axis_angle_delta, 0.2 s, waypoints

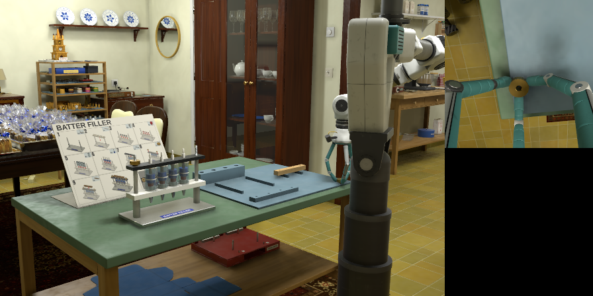R 192 -568 22, 0 0 -100, 50 -86 0, 24, tips 0 -19 199, 16 10 199, -15 9 199. Base. Camera -200 1322 507, 42 -89 -19, -90 -43 0

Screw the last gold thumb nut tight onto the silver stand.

position: 0.0 0.0 1.5; gripper: 0.9; thumb: 0.0 1.1 -0.4; index: -1.5 -0.8 -0.5; middle: 1.3 -0.7 -0.5
base: 0.0 0.0 0.0
